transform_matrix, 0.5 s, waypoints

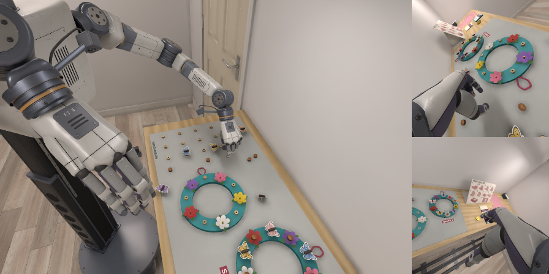R 450 -221 506, 0 0 -100, 98 -21 0, 96, tips 15 -12 123, 21 106 124, 4 106 125, -13 107 122, -28 104 102. L 529 273 98, 1 0 -100, -57 82 0, 17, tips 15 -23 124, 15 -68 125, 7 -43 74, -10 -41 66, -21 -39 59. Base. Camera 649 -390 800, -22 70 -68, 95 30 0
right matrix: 0.214 0.977 -0.001 0.450 0.977 -0.214 0.001 -0.221 0.001 -0.001 -1.000 0.506; gripper: 0.096; thumb: 0.015 -0.012 0.123; index: 0.021 0.106 0.124; middle: 0.004 0.106 0.125; ring: -0.013 0.107 0.122; little: -0.028 0.104 0.102
left matrix: -0.819 -0.574 0.006 0.529 -0.574 0.819 0.000 0.273 -0.004 -0.004 -1.000 0.098; gripper: 0.017; thumb: 0.015 -0.023 0.124; index: 0.015 -0.068 0.125; middle: 0.007 -0.043 0.074; ring: -0.010 -0.041 0.066; little: -0.021 -0.039 0.059
base: 0.000 0.000 0.000

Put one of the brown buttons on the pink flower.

right matrix: 0.215 0.977 -0.001 0.450 0.977 -0.215 0.000 -0.221 0.000 -0.001 -1.000 0.506
left matrix: -0.827 -0.562 0.000 0.508 -0.562 0.827 0.001 0.373 0.000 0.001 -1.000 0.073; thumb: 0.015 -0.024 0.124; index: 0.014 -0.068 0.125; middle: 0.007 -0.044 0.074; ring: -0.010 -0.040 0.066; little: -0.021 -0.039 0.060
